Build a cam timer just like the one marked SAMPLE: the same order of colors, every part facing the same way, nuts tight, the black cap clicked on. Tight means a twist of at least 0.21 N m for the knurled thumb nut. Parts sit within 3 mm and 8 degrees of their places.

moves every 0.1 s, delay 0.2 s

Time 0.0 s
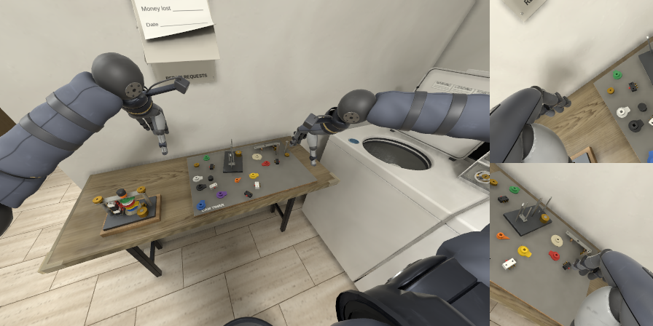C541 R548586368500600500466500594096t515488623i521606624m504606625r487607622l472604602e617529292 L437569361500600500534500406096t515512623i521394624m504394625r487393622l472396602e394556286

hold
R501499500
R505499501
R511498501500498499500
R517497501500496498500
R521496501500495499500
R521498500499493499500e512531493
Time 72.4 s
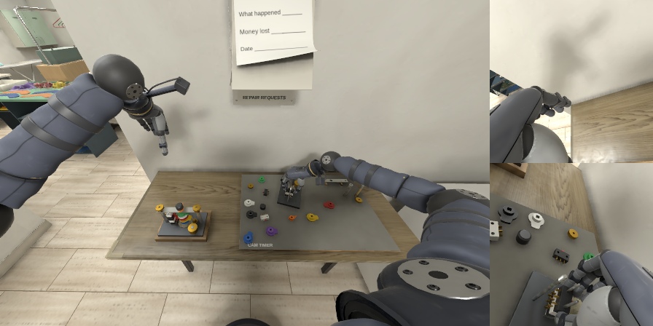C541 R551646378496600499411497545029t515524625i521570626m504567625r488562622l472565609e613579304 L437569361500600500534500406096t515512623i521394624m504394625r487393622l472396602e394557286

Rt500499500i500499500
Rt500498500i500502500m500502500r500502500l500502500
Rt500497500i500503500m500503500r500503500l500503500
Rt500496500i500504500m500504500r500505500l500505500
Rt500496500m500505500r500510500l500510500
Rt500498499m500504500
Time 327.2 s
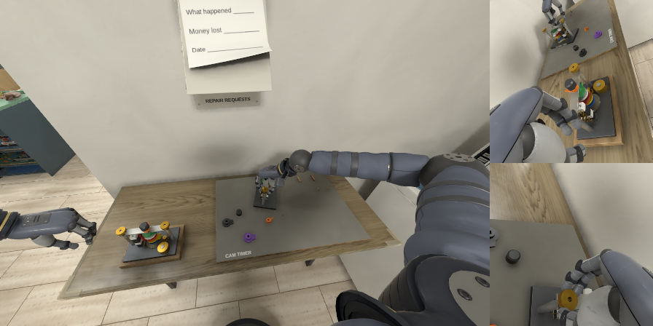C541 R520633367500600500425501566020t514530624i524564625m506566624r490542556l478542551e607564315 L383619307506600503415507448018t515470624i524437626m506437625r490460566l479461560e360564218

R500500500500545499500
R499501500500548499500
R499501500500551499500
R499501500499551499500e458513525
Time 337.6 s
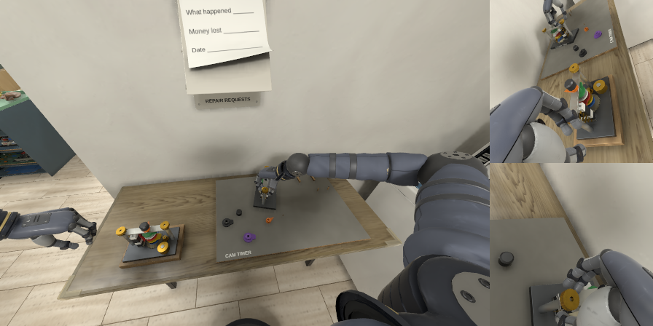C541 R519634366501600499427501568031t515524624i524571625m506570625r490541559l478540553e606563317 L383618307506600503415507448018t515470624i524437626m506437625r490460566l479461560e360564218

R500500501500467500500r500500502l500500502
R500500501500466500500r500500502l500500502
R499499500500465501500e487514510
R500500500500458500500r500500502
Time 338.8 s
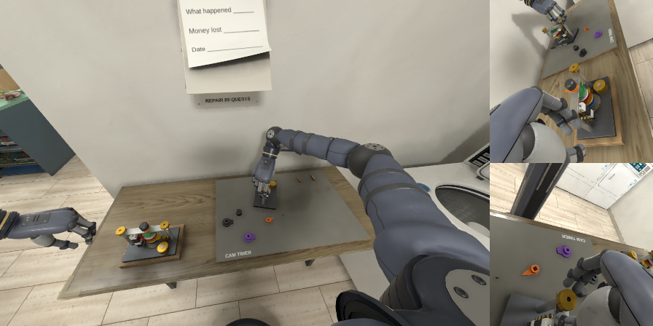C541 R519633367499600500465500406033t515523625i524571625m506571625r490540566l479539560e575570335 L383618307506600503415507448018t515470624i524437626m506437625r490460566l479461560e360564218

hold
hold
Rt500499500
hold
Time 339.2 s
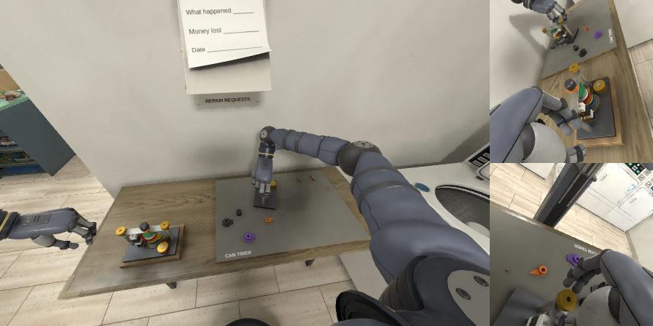C541 R519633367499600500477500403033t515523625i524571625m506571625r490540566l479539560e571569336 L383618307506600503415507448018t515470624i524437626m506437625r490460566l479461560e360564218

R500500501
hold
hold
hold
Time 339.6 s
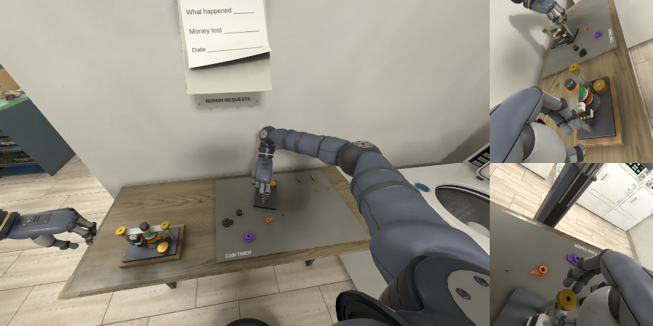C541 R519633367500600500477500403034t515522625i524571625m506571625r490540566l479539560e572569336 L383619307506600503415507448018t515470624i524437626m506437625r490460566l479461560e360564218

Rt500503500i500498500m500498500
Rt500512500i500489500m500490500
Rt500512500i500488500m500489500
Ri500492500m500492500
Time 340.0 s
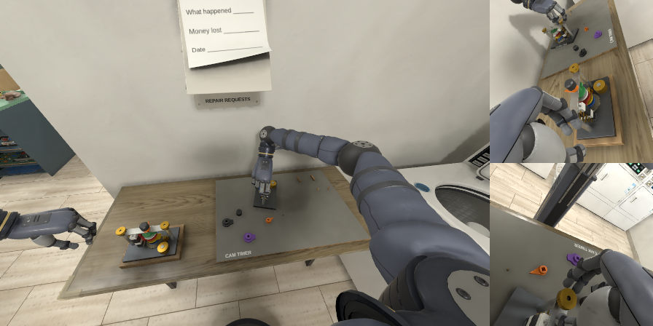C541 R519633367500600500477500403031t515524625i524570625m506570625r490540566l479539560e571569336 L383618307506600503415507448018t515470624i524437626m506437625r490460566l479461560e360564218

Rt501509497i499496498m500499498r500500499l500500499
Rt503521492i498491496m500494496r500500497l501500497
R501501501500501500500t504527488i497487494m500490494
R501500500500517500500t503519493i498489496m500492496r500500497l501501497
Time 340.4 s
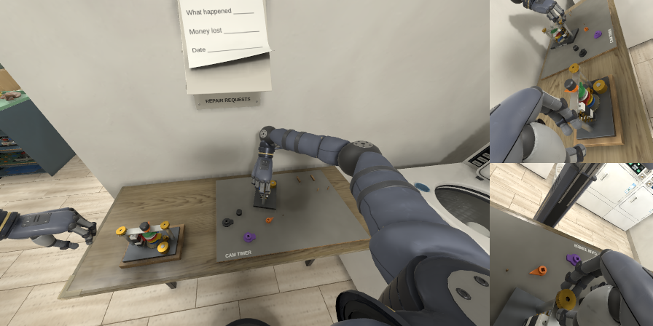C541 R519633368500600500477500403021t515529625i524566626m506565625r490540565l478539559e571569336 L383618307506600503415507448018t515470624i524437626m506437625r490460566l479461560e360564218

R501499499501538499500t503520493i498488496m499491496r500500497
R502499498501548500500t503523491i498486496m499491496l500500498e542498484
R502499498500550501500t504526489i497485495m499489495r500500497l500500498
R501499498500550501500t506528489i497485495l500500498
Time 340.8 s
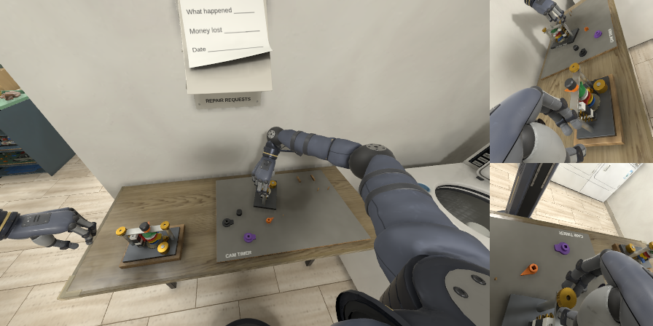C541 R519634367501600501443502418019t514531624i524566625m506564624r491540561l479540555e578570334 L383619307506600503415507448018t515470624i524437626m506437625r490460566l479461560e360564218

R500499498500550500500t507527489r500501497l500501498e540491476
R500499498500548501500i498484495l500501498
R500499498500544501500
R500499498500539500500r499501499l500501499
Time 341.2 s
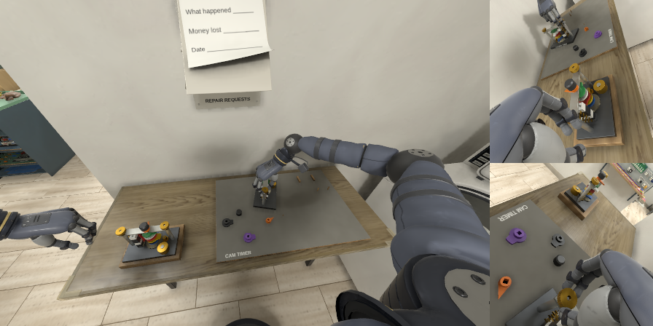C541 R520633367502600500402502480018t513531624i523566625m505564624r491541558l479540553e596567324 L383618307506600503415507448018t515470624i524437626m506437625r490460566l479461560e360563218

R499499498501535500500
R499499498501533500500
R498499497500532501500m501490496r500501499l500500499
R498499497500531500500
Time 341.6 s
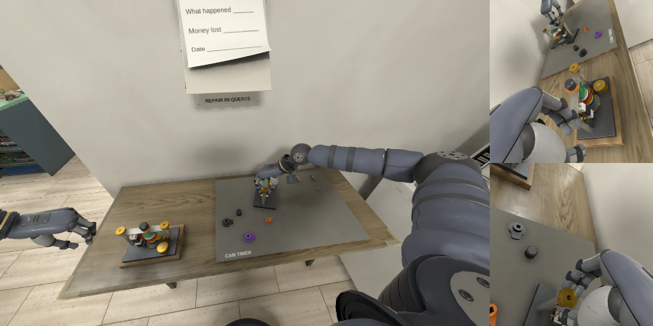C541 R520633367501600499407502538018t513532623i524566625m505564623r490542557l478542551e605563317 L383618307506600503415507448018t515470624i524437626m506437625r490460566l479461560e360564218

R498499498500532500500
R498499498500533500500
R497499498501538500500
R497499498501544499500
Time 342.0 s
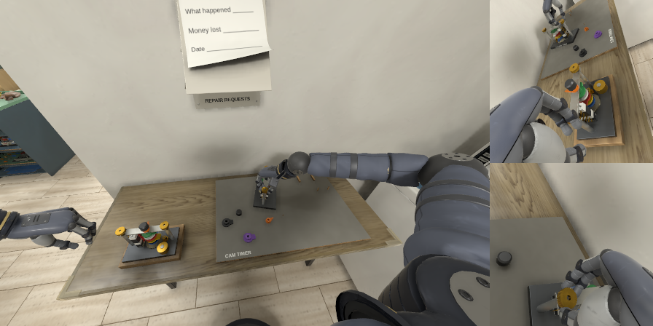C541 R520633367500600499436501577018t513532623i524566625m506564624r490542556l478542551e606563316 L383618307506600503415507448018t515470624i524437626m506437625r490460566l479461560e360564218

R497499499500547499500
R497499499500549500500t509527489r500501500e466510524
R498499500501551499500m499487495
R500499501500552498500t515526489m499484494
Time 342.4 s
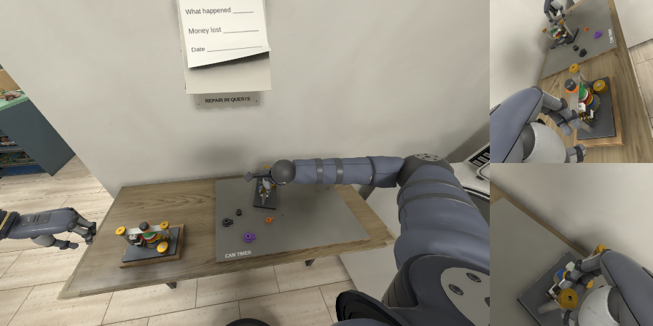C541 R519633366499600499498501600018t508532623i526564625m506566624r490542556l478542551e599568322 L383618307506600503415507448018t515470624i524437626m506437625r490460566l479461560e360564218

R500499501499551499500e457512520
R500499500499549499500e460504517
R500499499500533498500e471497512
R500499499500513499500
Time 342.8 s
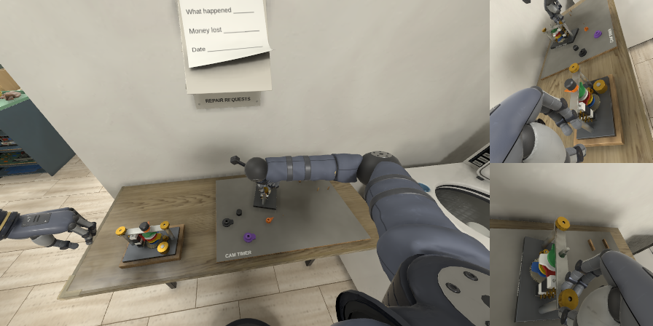C541 R519633367498600499569502573018t514531623i525564625m506566624r490543556l478542551e582573331 L383618307506600503415507448018t515470624i524437626m506437625r490460566l479461560e360564218

R501499499500503500500
R501499499
Rt507523492i497488496m500488495
R501499499500499500500t503510497i499495498m500495498
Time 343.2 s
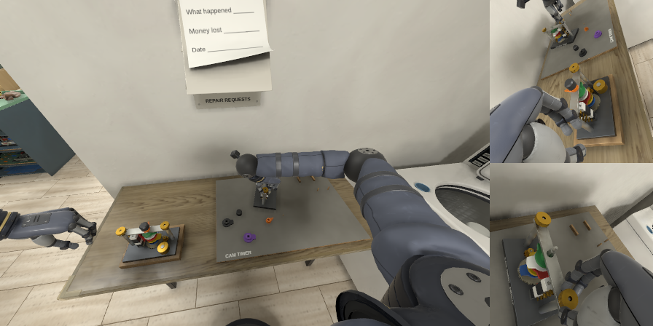C541 R519633367499600500582501557018t514531623i525564625m506566625r490543556l478542551e575573334 L383619307506600503415507448018t515470624i524437626m506437625r490460566l479461560e360564218

R501499499500498500500t500499500i500501500m500501500
R501499499500497500500t500498500i500502500m500502500
R500499499500495500500t501498500i500503500m500503500
R500500500500480500500t501497500i500503500m500504500
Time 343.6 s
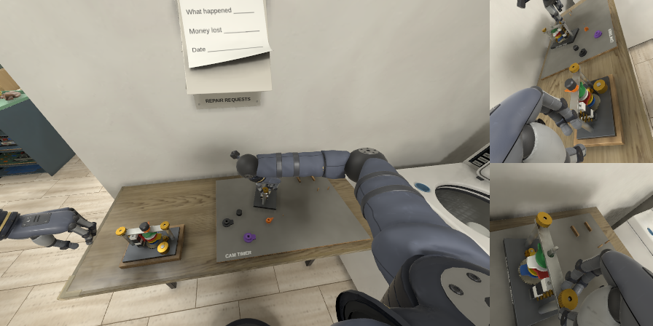C541 R519633367499600500580501559022t513529624i525565625m506567625r490543556l478542551e576573334 L383619307506600503415507448018t515470624i524437626m506437625r490460566l479461560e360564218

R501500500500460500500t501494500i499505500r500498503l500499503
R501500499500449500500i499503500m500501500r500497504e541487483
R501500499500448501500r500498506l501498506
R501499499500465501500l501499503
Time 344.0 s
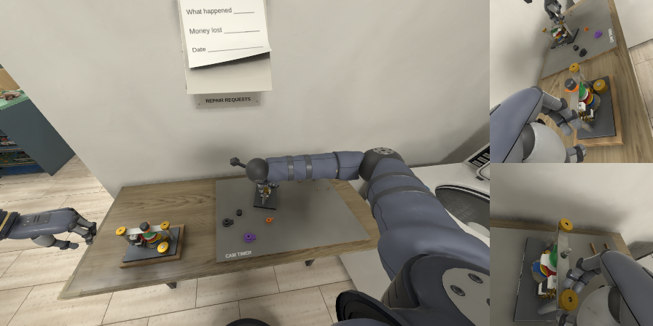C541 R519633367500600499549501587031t514525624i524570625m506571625r490542558l478541552e583571331 L383619307506600503415507448018t515470624i524437626m506437625r490460566l479461560e360564218

R500499499501486500500
R499500500t500499501r500500502l500500502
Rr500500502
Rt501501500i500499500m500498500r500500503l500500503
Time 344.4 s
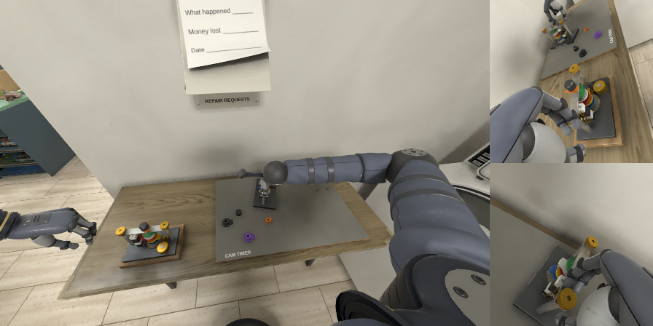C541 R519633366500600500509500600033t514523624i524571625m506571625r490540563l479540556e594567325 L383618307506600503415507448018t515470624i524437626m506437625r490460566l479461560e360564218

Rt501510500i500490500m500490500
Rt500512500i500489500m500489500
Rt500511500i500489500m500495500
Rt500504498i499498499m500498498
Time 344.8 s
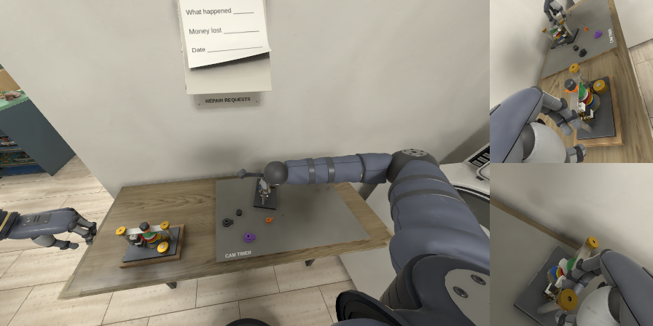C541 R519633367500600500509500600024t515527624i524566626m506566626r490540566l478539559e595568325 L383618307506600503415507448018t515470624i524437626m506437625r490460566l479461560e360564218

Rt502517494i498494497m500492496r500500497l501500498
Rt503526489i497489495m500487494
Rt502519493i498490496m500489495r500500497l501500497
R500500500500501500500t502520493i498487496m499487495r500500497
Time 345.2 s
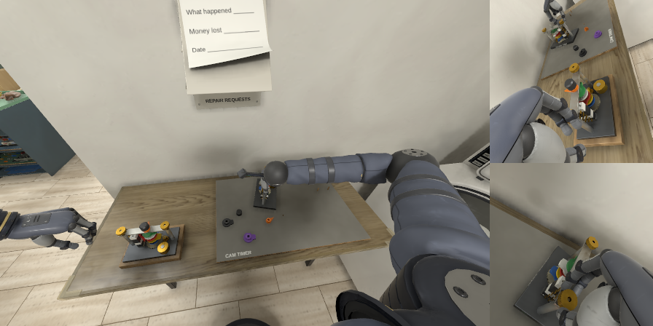C541 R519633367500600500509500600020t515530624i524565625m506566625r490540564l479539558e595567325 L383619307506600503415507448018t515470624i524437626m506437625r490460566l479461560e360564218

R500500500500513501500r500500497l500500498e491500506
R500500500500529501500i498488497r500500497l500500498
R500500501500536500500
R500500501499538500500t505524492i497488496m500487495r500501497l500501498e471508514
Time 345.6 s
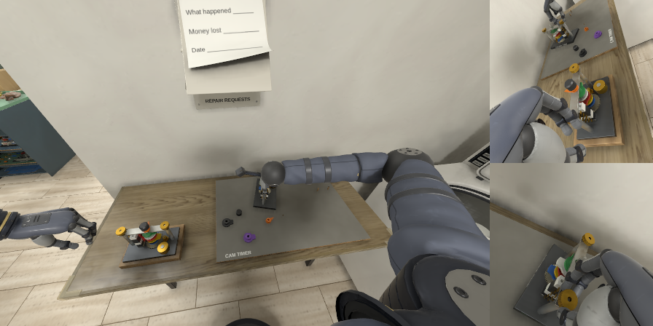C541 R519633367499600500523500597019t514530624i525564625m505564625r490540561l479540555e593568326 L383618307506600503415507448018t515470624i524437626m506437625r490460566l479461560e360564218

R500500500499538500500t508527490i497487496m500485494l500501498
R500500499500537499500t511530488i497487495m500483493l500501498e472506511
R501500499500525499500t514530488r499501498l500501498
R501500498500510500500
